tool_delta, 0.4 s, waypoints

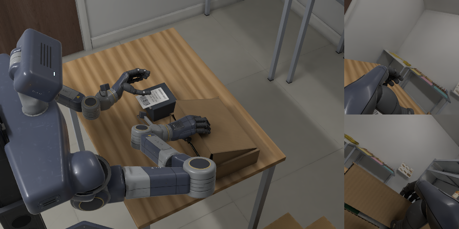R 92 1249 1029, 54 80 25, 73 -60 34, 62, tips 15 10 125, 21 86 126, 4 87 125, -13 84 122, -28 86 109. L -91 1197 1226, 97 21 13, 8 23 -97, 70, tips 15 -4 125, 21 -89 126, 4 -89 126, -13 -89 122, -28 -91 108. Base. Camera 1380, 0 75 66, 100 0 0

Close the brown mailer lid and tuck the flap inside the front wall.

R500490513484500499481t500505500i500495500m500496500r500499500l500496500 L500500500500500500499t500499500i500500500m500500500r500500500l500500500 B500500500
